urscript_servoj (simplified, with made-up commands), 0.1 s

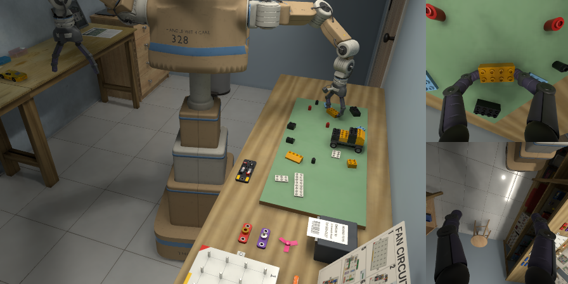R joints -38 147 45 85 -84 42 37, 404 -369 404, 0 0 -100, 0 100 0, 126, tips 0 -74 146, 0 74 147. L joints 96 133 -129 88 -55 -3 74, -56 636 41, 0 0 -100, -87 -49 0, 56, tips 0 36 146, 0 -37 146. Torso joints 587. Base. Camera 1495 220 892, -82 -9 -57, -11 99 0
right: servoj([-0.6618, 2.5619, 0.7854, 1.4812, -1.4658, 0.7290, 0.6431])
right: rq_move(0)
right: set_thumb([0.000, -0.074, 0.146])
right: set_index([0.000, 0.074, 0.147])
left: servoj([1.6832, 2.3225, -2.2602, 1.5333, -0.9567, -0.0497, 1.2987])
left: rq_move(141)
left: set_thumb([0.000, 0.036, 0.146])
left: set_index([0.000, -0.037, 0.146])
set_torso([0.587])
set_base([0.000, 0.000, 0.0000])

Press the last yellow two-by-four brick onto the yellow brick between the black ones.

left: servoj([1.6169, 2.3329, -2.1759, 1.5947, -0.9954, -0.0397, 1.3235])
left: rq_move(171)
left: set_thumb([0.000, 0.003, 0.135])
left: set_index([0.000, 0.011, 0.127])
